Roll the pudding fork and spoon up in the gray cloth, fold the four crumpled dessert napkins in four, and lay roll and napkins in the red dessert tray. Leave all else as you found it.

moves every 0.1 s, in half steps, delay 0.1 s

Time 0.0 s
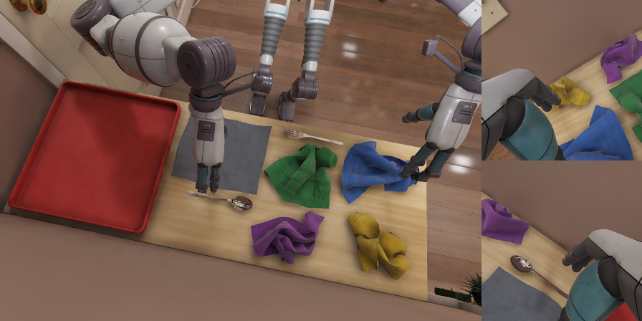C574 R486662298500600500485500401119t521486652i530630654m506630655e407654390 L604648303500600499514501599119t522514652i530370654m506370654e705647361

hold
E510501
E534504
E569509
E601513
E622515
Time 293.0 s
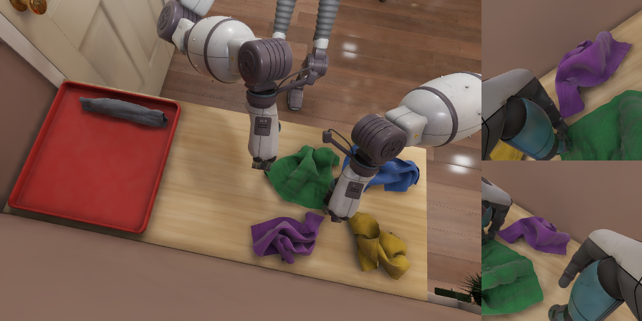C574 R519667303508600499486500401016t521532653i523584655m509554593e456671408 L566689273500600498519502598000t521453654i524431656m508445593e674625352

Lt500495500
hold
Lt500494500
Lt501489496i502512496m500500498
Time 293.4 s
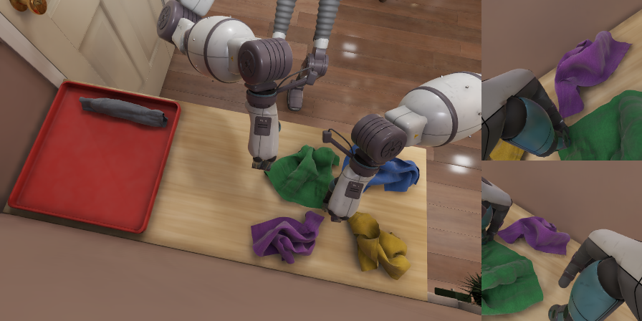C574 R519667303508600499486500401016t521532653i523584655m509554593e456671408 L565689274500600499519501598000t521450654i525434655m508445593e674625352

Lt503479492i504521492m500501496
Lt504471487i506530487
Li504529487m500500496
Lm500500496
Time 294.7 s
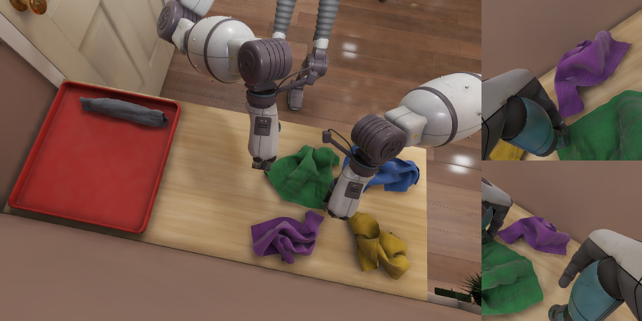C574 R519667303508600499486500401016t521532653i523584655m509554593e456671408 L565689274500600499519501598000t520449654i526437655m509445579e674625352

Lm500499499
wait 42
L502498499
L502494499
L502488499
L502482499
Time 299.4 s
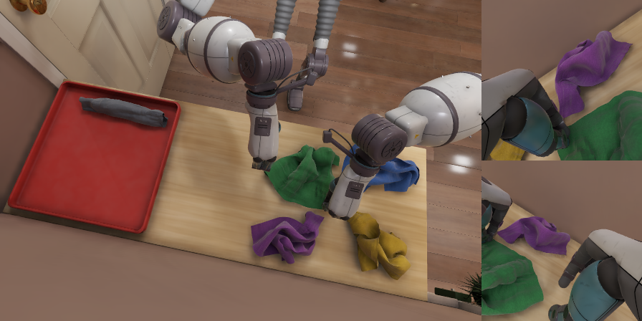C574 R519667303508600499486500401016t521532653i523584655m509554593e456671408 L566688274500600499519501598000t519449653i526437655m509444578e674624352

L502478499502500499500
L502478499
L502480499t501500500i499498501m500501504
L502482499t501501500m500501508
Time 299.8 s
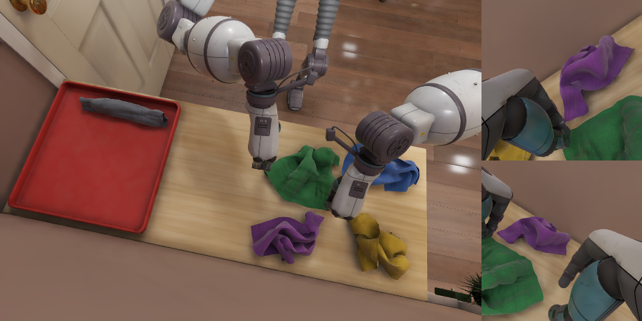C574 R519667303508600499486500401016t521532653i523584655m509554593e456671408 L566684273500600499519500598000t519449654i526437655m509444579e674623352

L502484499t501501499i500497500m500501510
L500488500t502498498i501502499
L501494502t502496498i501504499
Lm500500499
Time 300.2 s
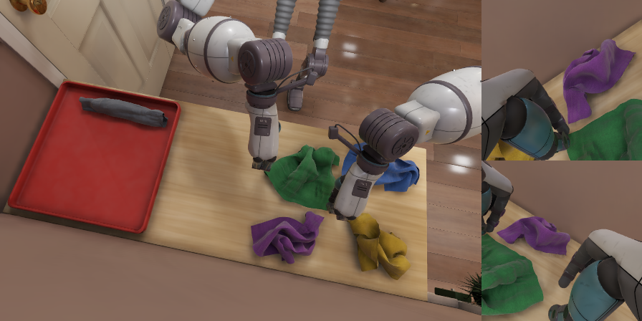C574 R519667303508600499486500401016t521532653i523584655m509554593e456671408 L566681273500600500519500598000t520450653i526434655m509445589e675622352

L500500500m500500498
Lm500500497
hold
L500496500
L500486500
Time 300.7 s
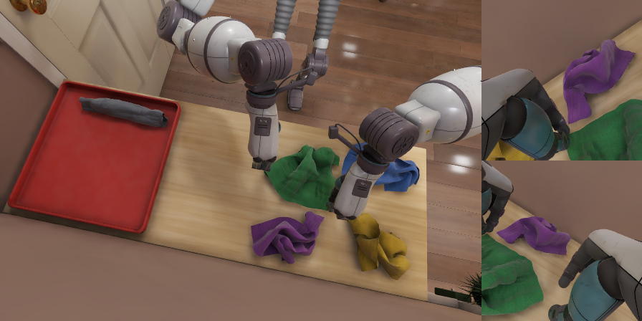C574 R519667303508600499486500401016t521532653i523584655m509554593e456671408 L566681273500600500519500598000t520450653i526434655m509445586e675621352

L500480500503502501500e501482496
L500478500
L500482500t501497499i501502499
hold
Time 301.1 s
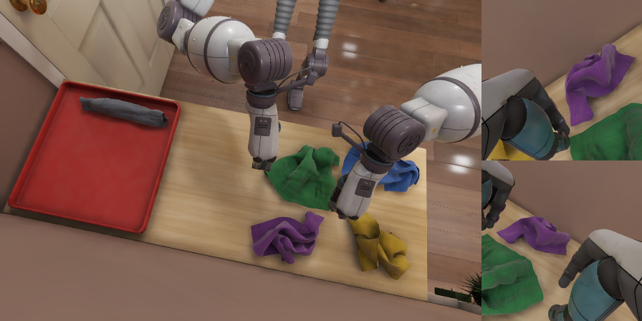C574 R519667303508600499486500401016t521532653i523584655m509554593e456671408 L566677273500600501520499598000t520450653i526434655m509445586e675619352

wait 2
Li500503499
Lt500505501i500495501m500501504
Lt500520503i499477504m499500524
Lt498542504i500453503m497470558
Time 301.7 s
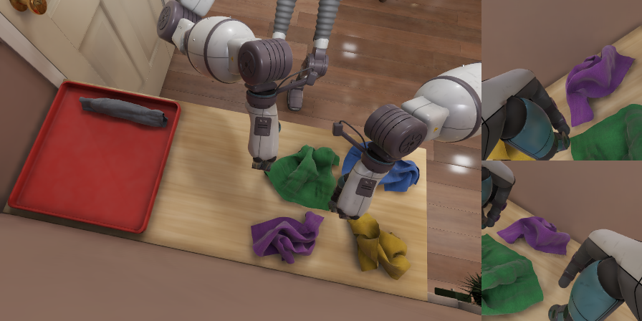C574 R519667303508600499486500401016t521532653i523584655m509554593e456671408 L566676274500600501520499598000t520450652i526434655m509446586e675618351

Lt502549501i504449499m497442561
Lt502541498i504464497m498428543
Lt502529494i504477495m500449514
Lt500516496m500477502
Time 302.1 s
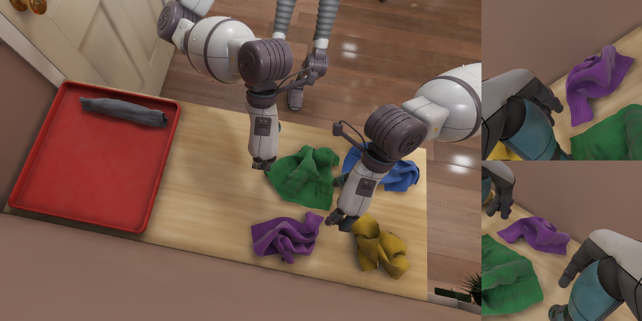C574 R519667303508600499486500401016t521532653i523584655m509554593e456671408 L566676274500600501520499598090t521499656i529381657m505396653e675619351

Lm500490500
Lm500495500
Ri500501500
Rt500495501i500507501m499500504 Lt501500500i500498499m500499499
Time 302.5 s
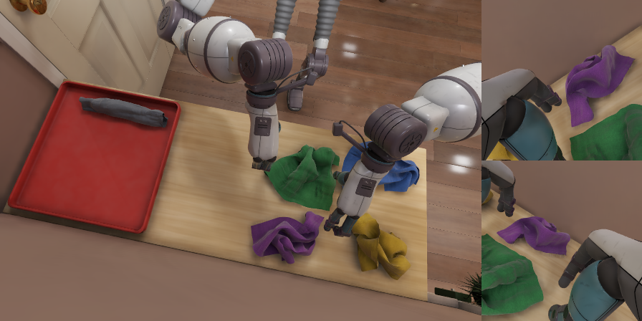C574 R519667303508600499486500401016t521532653i523584655m509554593e456671408 L566676274500600501520499598119t521514652i530372654m506370655e675618351

Rt499481503i499522503m499502523
Rt500466502i503532502m497527550
Rt500463499i505536498m497566555
Rt501474497i507524497m498565538
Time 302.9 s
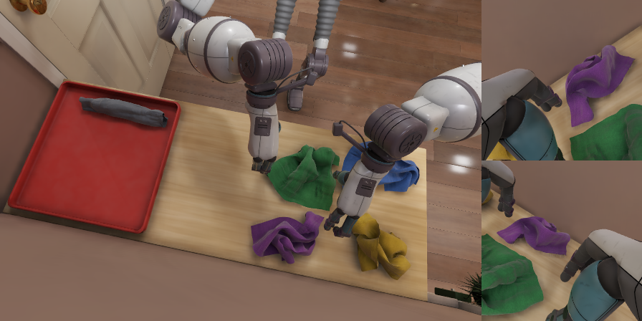C574 R519667303508600499486500401045t521515656i523604658m508557618e456671408 L566676274500600501520499598119t522514652i530374655m506370654e675618351

Rt500485496i505514496m500545512
Rm501522500
Rt500496499m500512499
hold
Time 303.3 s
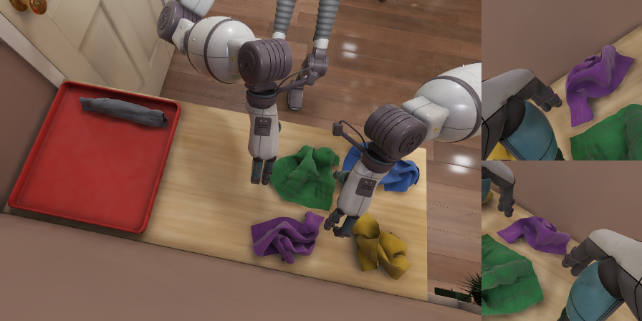C574 R519667303508600499486500401115t521488652i530625655m506623655e456671408 L566676274500600501520499598119t522514652i530375655m506370654e675618351

Rm500503500
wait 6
Rt500504501i500503499 Lt500496501i500498499m500501500
Rt500508502i500500499m500496500 Lt500491501i500501499m500504500
Rt500511501i500496499m500492500 Lt500488501i500504499m500508500
